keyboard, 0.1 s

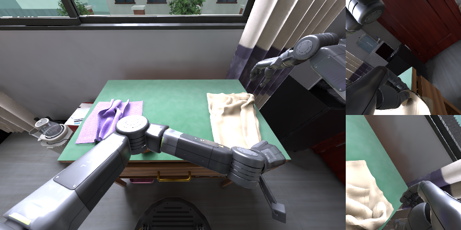R 423 331 503, 17 98 7, -35 -1 94, 40, tips 15 20 124, 21 74 125, 4 76 125, -12 76 121, -27 78 109. L 319 432 143, 29 93 23, -91 34 -25, 0, tips 18 -48 124, 22 -58 128, 3 -49 126, -13 -47 122, -27 -49 109. Base. Head 0 39. Camera 631, 0 76 65, 100 0 0

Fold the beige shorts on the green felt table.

R> a2 f5 w1 e4 j1 z2
